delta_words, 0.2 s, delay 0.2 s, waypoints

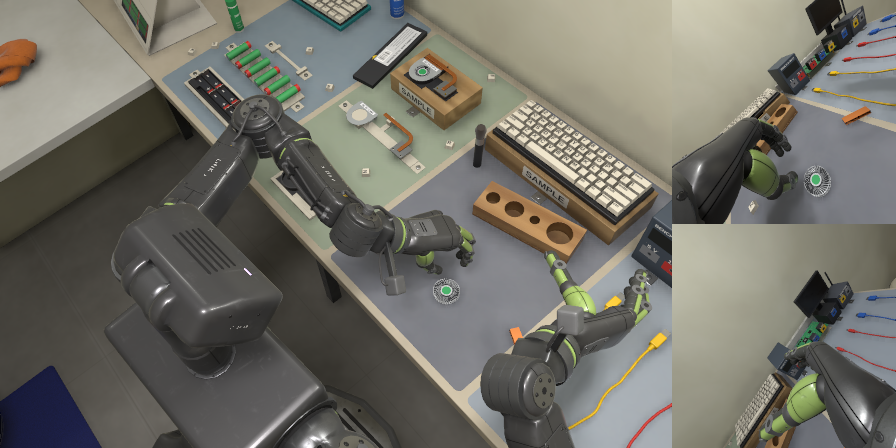R 250 782 398, 15 24 96, 95 24 -20, 96, tips 15 -12 123, 21 106 124, 4 106 125, -13 107 122, -28 104 102. L 79 991 532, 24 97 3, -92 23 -31, 30, tips 15 -24 124, 24 -70 125, 7 -69 125, -10 -40 66, -21 -39 60. Base. Camera 1067, -10 84 53, 99 12 0

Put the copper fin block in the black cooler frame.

R right 0 tipaway 0 L right 36 down 1 near 39 tipnear 1 cw 3 tipleft 5t500500500i500500500m499500500r500500500l500500500 B500501500
